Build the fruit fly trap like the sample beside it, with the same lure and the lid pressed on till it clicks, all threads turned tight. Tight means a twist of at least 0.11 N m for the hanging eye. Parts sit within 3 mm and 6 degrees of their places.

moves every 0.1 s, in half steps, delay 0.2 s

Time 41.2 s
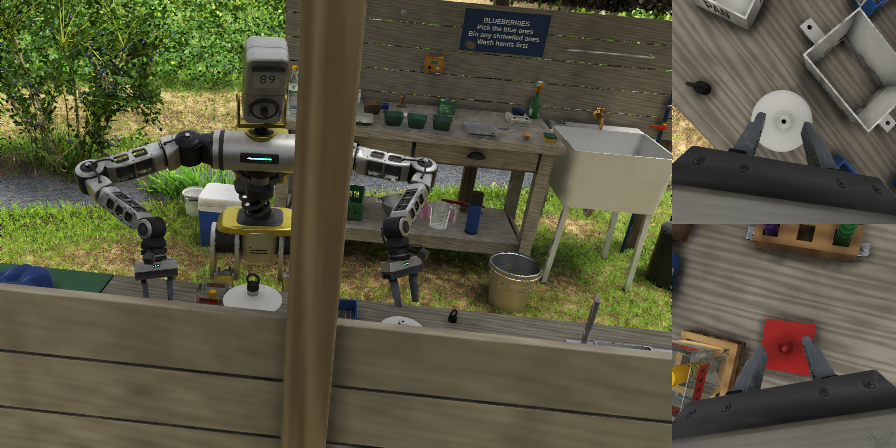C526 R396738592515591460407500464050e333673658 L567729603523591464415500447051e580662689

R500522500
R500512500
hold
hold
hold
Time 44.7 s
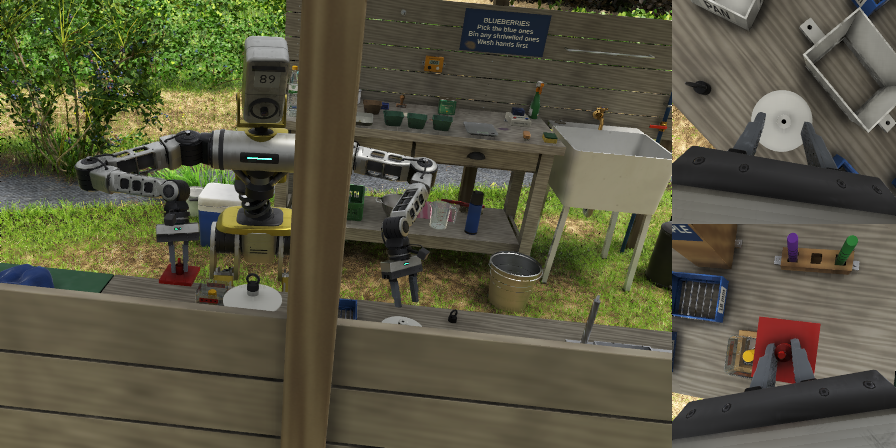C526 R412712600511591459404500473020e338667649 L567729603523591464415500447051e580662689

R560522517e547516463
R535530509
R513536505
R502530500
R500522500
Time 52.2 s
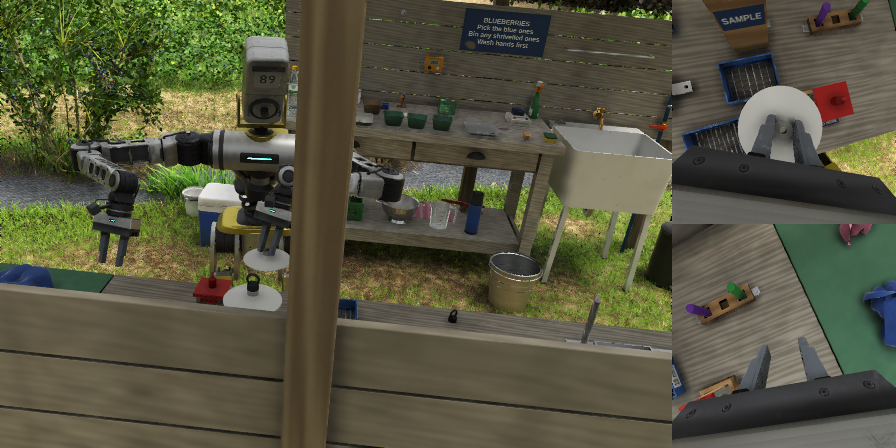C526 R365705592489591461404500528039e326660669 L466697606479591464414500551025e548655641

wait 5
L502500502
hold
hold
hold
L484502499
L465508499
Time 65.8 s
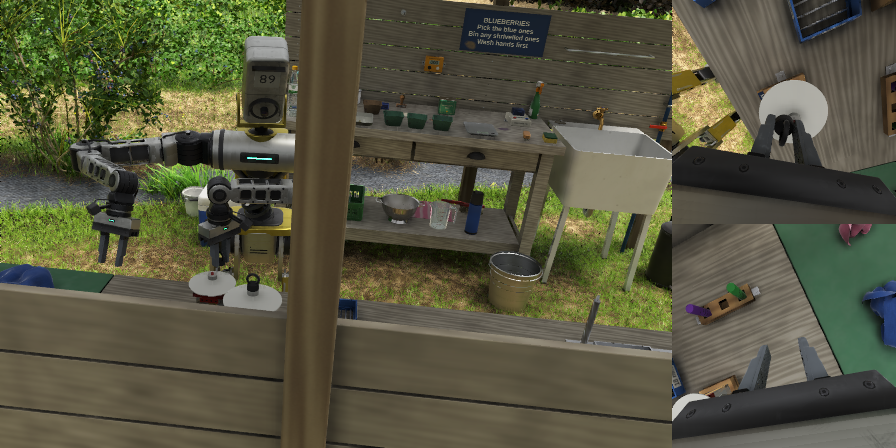C526 R365705592489591461404500528039e326660669 L433709609500600500439500421025e504656628

L490500500500496500500
hold
hold
hold
hold
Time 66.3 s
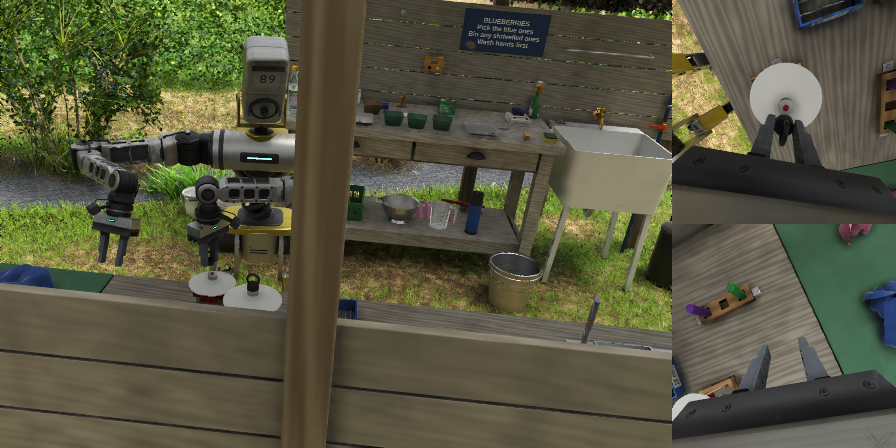C526 R365705592489591461404500528039e326660669 L427709608500600500444500417025e496655629

L509510494
L517518489
L514524491
L505524497
L500520500
L500514500
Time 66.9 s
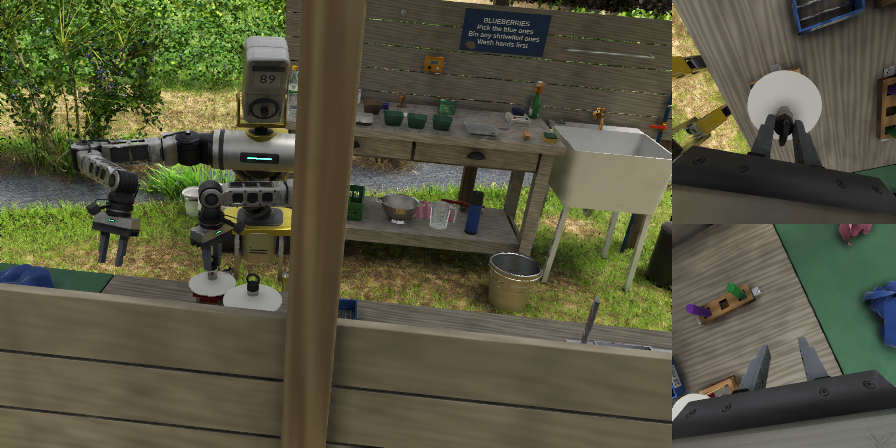C526 R365705592489591461404500528039e326660669 L430712607500600500444500417025e498657629

L500508500
hold
hold
hold
hold
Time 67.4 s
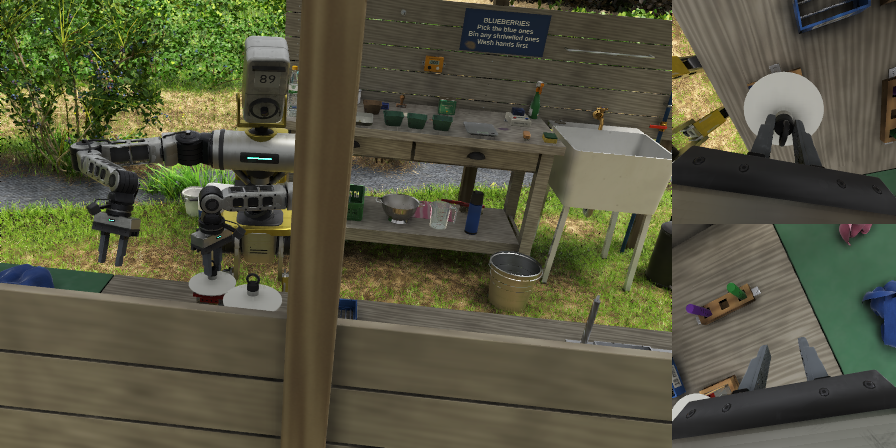C526 R365705592489591461404500528039e326660669 L430715607500600500444500417025e498659629

hold
L500502498500550500500
L500502498500598500500
L500502498500616500500
L500502500500618500500
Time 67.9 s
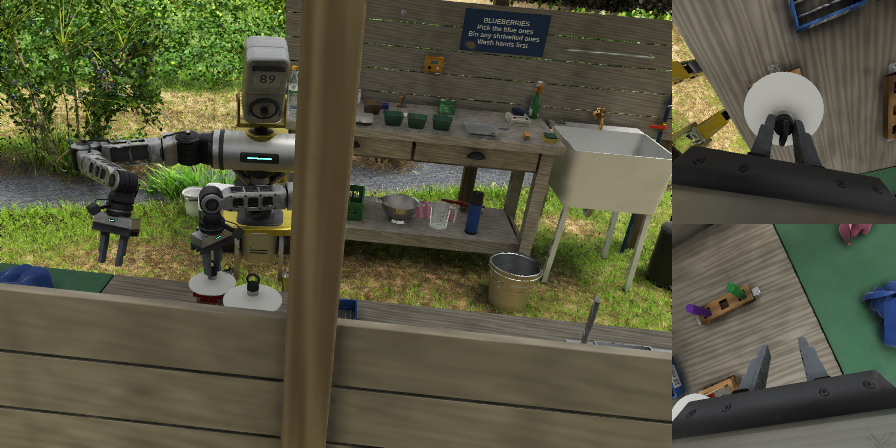C526 R365705592489591461404500528039e326660669 L430715607500600500426500433025e498659629

L500502500500620500500
L500502500500620500500
L500502500500618500500
L500502500500618500500
L500502498500620500500
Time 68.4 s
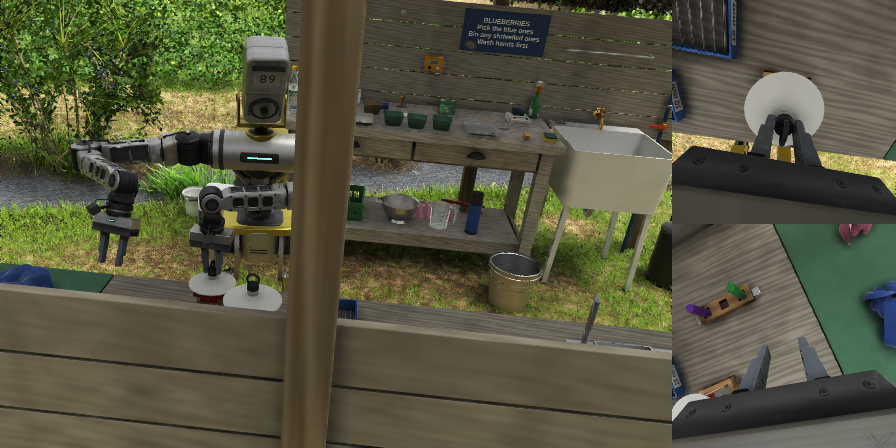C526 R365705592489591461404500528039e326660669 L430715607500600500403500524025e498658629

L500502498500620500500
L500502500500620500500
L500502500500620500500
L500502498500620500500
L500502498500618500500
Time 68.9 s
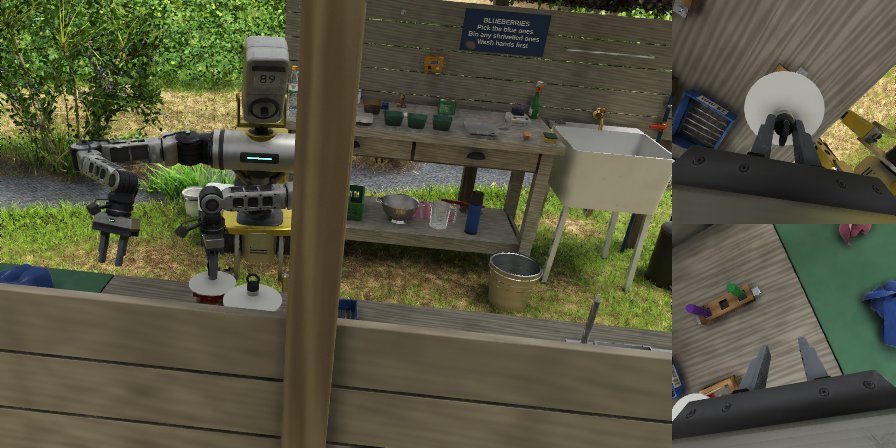C526 R365705592489591461404500528039e326660669 L430715607500600500477500597025e498658629

L500502498500618500500
L500502498500620500500
L500502498500620500500
L500502498500614500500
L500502498500586500500
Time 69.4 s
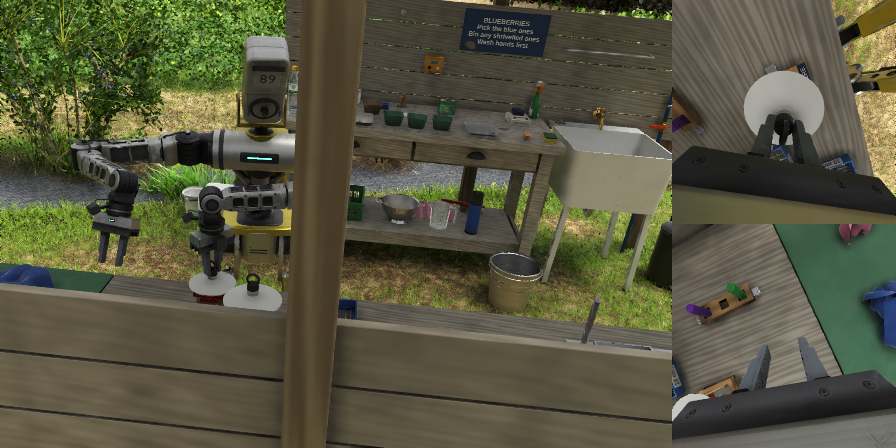C526 R365705592489591461404500528039e326660669 L430715607500600500576500565025e498658629

L500502498498558500500
L500502498498544500500
L500502498500540500500
L500502498500540500500
L500502498500544500500
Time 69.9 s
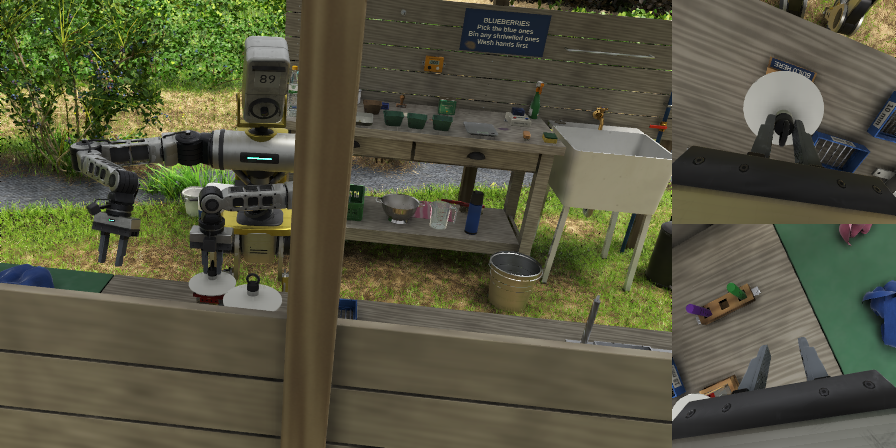C526 R365705592489591461404500528039e326660669 L430715607500600500600500498025e498658629

L500502498500572500500
L500502498500602500500
L500504500500616500500
L500504500500610500500
L500502498500570500500
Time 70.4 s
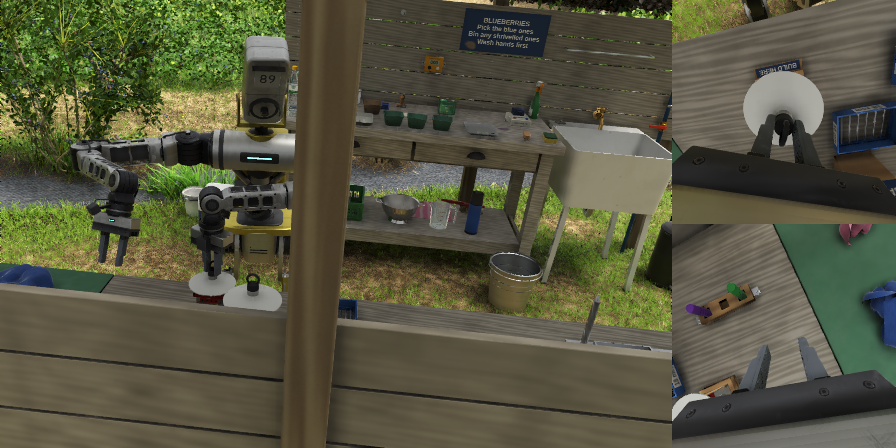C526 R365705592489591461404500528039e326660669 L430715607500600500582500442025e498658629

L500502498500528500500
hold
hold
hold
L500502500500500500515
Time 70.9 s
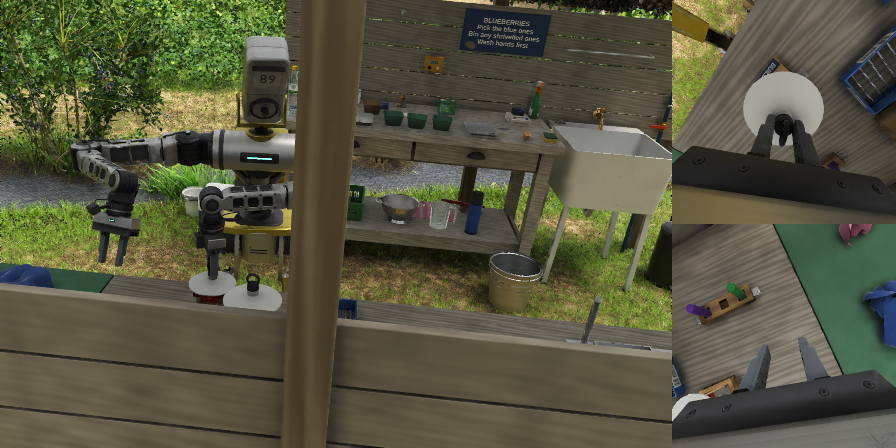C526 R365705592489591461404500528039e326660669 L430715607500600500541500409025e499658629

hold
hold
hold
L500500500500472500500
L500500500500426500500
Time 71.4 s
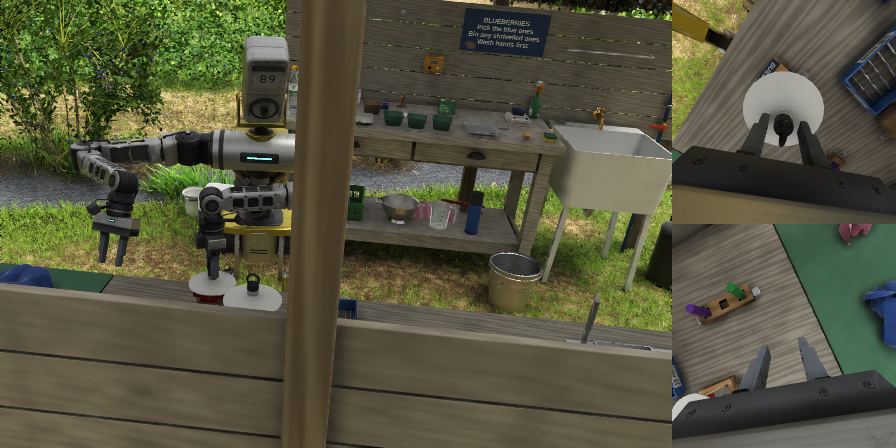C526 R365705592489591461404500528039e326660669 L430715607500600500541500409040e499658629

L500500500500392500500
L500500500500380500500
L500500498500380500500
L500498500500380500500
L500498500500378500500
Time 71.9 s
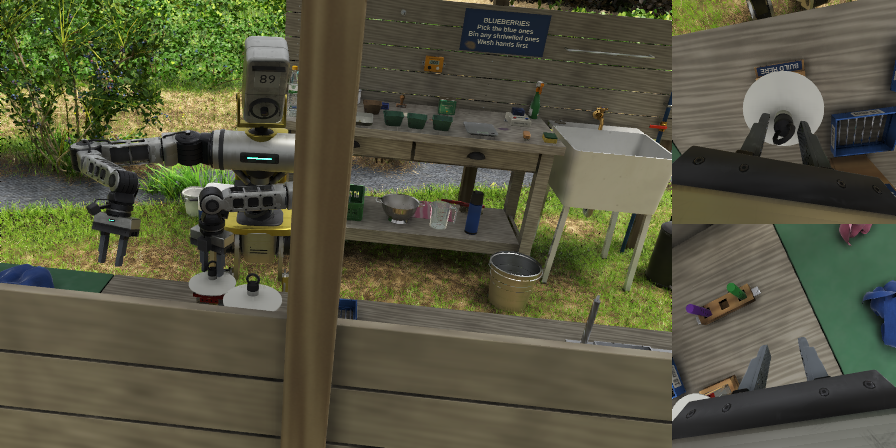C526 R365705592489591461404500528039e326660669 L430715607500600500594500467040e499658629

L500500500500378500500
L500500500500380500500
L500500500500380500500
L500500500500380500500
L500500500500380500500
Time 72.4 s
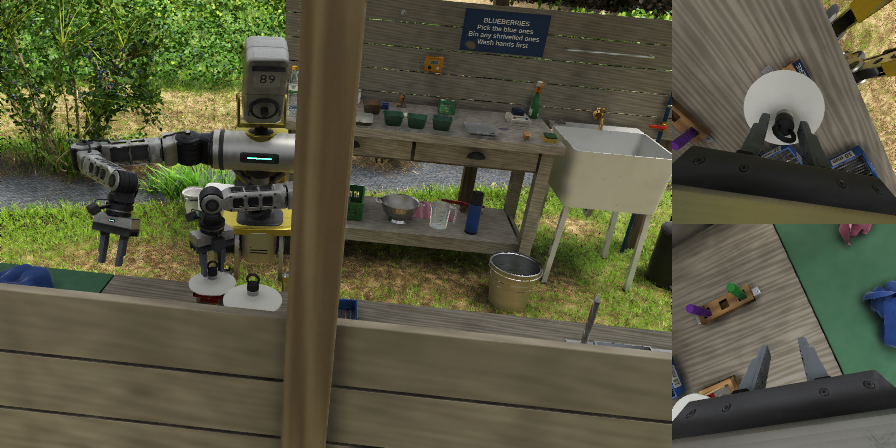C526 R365705592489591461404500528039e326660669 L430715606500600500571500570040e499658629

L500500500500378500500
L500500500500378500500
L500498500500380500500
L500498500500380500500
L500500500500380500500
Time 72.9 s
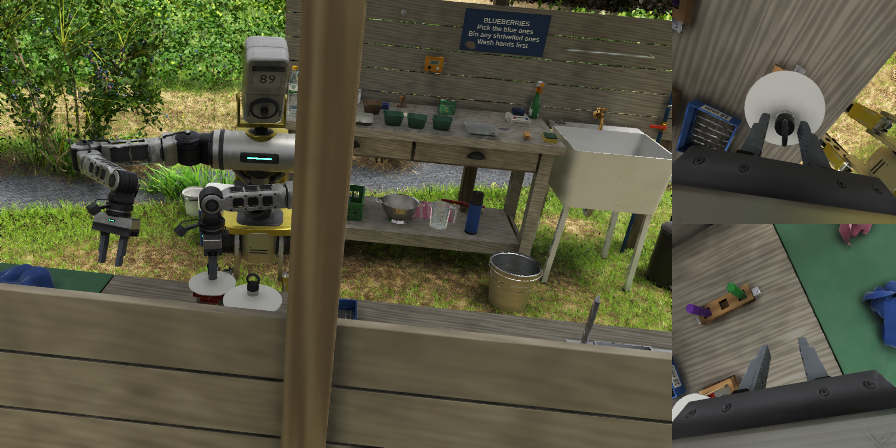C526 R365705592489591461404500528039e326660669 L430715606500600500468500595040e498657629

L500500500500378500500e500506500
L500500500500378500500
L500500500500380500500
L500498500500380500500
L500500500500380500500
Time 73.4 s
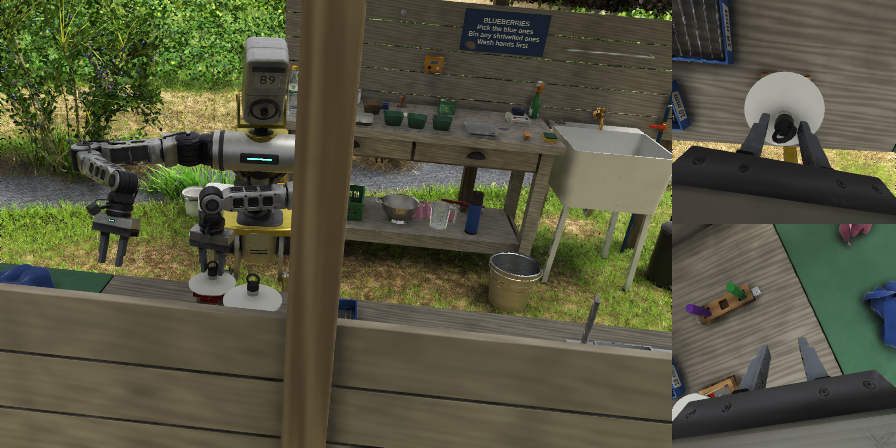C526 R365705592489591461404500528039e326661669 L430715606500600500401500512040e499658629

L500500500500380500500
L500500500500378500500
L500500500500378500500
L500500500500380500500
L500500500500402500500
